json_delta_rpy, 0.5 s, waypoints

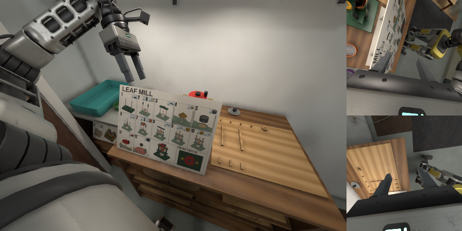R 419 -293 299, 0 0 -100, -93 -37 0, 70. L 341 342 348, -14 -47 -87, -88 -35 33, 70. Base. Head 34 42. Camera 109 47 506, 62 42 -67, 56 -83 0

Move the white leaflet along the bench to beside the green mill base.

{"done": true}
